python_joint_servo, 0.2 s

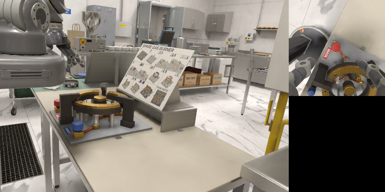R joints -46 12 23 136 -19 37 39, 203 340 219, 2 3 -100, 88 47 3, 99, tips 0 -62 176, 30 125 157, 0 60 178, -30 124 157. Torso joints 844. Base. Camera 36 -740 405, 49 83 -27, 87 -49 8
arm.servo_j([-0.805, 0.203, 0.397, 2.372, -0.335, 0.646, 0.675])
arm.gripper.move(0.099)
arm.move_thumb(0.000, -0.062, 0.176)
arm.move_index(0.030, 0.125, 0.157)
arm.move_middle(0.000, 0.060, 0.178)
arm.move_ring(-0.030, 0.124, 0.157)
torso.move(0.844)
base.move(0.000, 0.000, 0.000)

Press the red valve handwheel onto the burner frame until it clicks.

finish()
